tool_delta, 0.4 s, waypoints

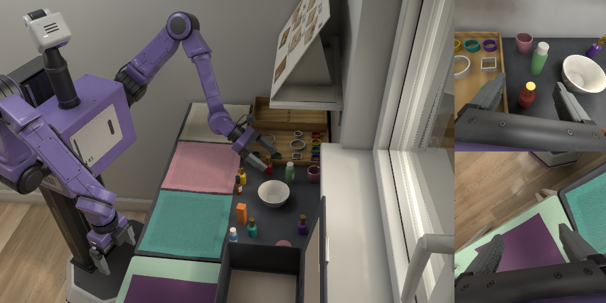R -355 940 689, 0 100 0, 49 0 87, 94. L 70 1002 1104, 75 53 -38, -45 0 -89, 82. Base. Camera 1829, -5 66 75, 100 7 0

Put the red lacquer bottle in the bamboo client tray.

R500500501 L500500504500500500494 B500500500
